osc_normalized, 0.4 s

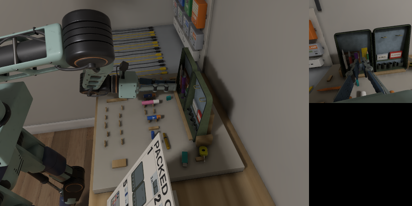R 581 144 113, 99 -4 -14, -2 -99 15, 13. Base. Camera 449 -481 618, 8 73 -68, 99 -15 -4

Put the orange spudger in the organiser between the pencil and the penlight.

[-0.062, 0.291, -0.064, -0.307, 0.548, 0.211, 0.77, 0.000, 0.000, 0.000]
